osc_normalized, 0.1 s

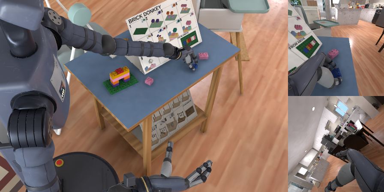R 495 -318 1153, 60 80 7, 80 -60 -5, 96, tips 15 -12 123, 21 106 124, 4 106 125, -13 107 122, -28 104 102. L 721 425 737, 50 -31 -81, -53 -85 0, 15, tips 15 -24 124, 15 -64 125, 6 -44 72, -10 -40 64, -21 -39 57. Base. Camera 330 -738 1936, 6 63 -77, 99 -11 -1

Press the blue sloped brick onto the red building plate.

[0.000, 0.000, 0.000, 0.000, 0.000, 0.000, -1.00, 0.000, 0.000, 0.000, 0.000, 0.000, 0.000, 0.000, 0.000, 0.000, 0.000, 0.000, 0.000, 0.000, 0.000, 0.000, 0.000, -0.001, 0.004, 0.000, 0.000, 0.000, 0.99, 0.004, -0.011, -0.006, -0.001, 0.012, 0.000, 0.000, 0.000, 0.000, 0.000, 0.000, 0.000, 0.000, 0.000, 0.000, 0.000, 0.000, 0.000]
